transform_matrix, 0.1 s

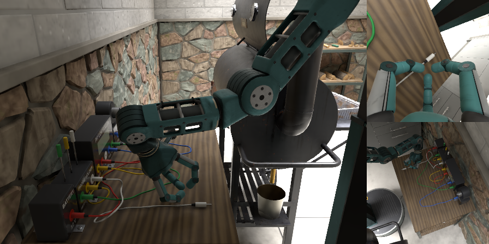R 438 26 927, -58 4 -81, -34 90 29, 17, tips 0 -17 137, 15 8 137, -15 8 136. Base. Camera 493 626 1354, -8 -93 -37, -100 9 -2
matrix: -0.738 -0.338 -0.584 0.438 -0.444 0.895 0.042 0.026 0.508 0.290 -0.811 0.927; gripper: 0.017; thumb: 0.000 -0.017 0.137; index: 0.015 0.008 0.137; middle: -0.015 0.008 0.136
base: 0.000 0.000 0.000

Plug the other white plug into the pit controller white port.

matrix: -0.746 -0.323 -0.583 0.422 -0.431 0.901 0.052 0.029 0.508 0.290 -0.811 0.910; index: 0.014 0.009 0.137; middle: -0.014 0.009 0.137
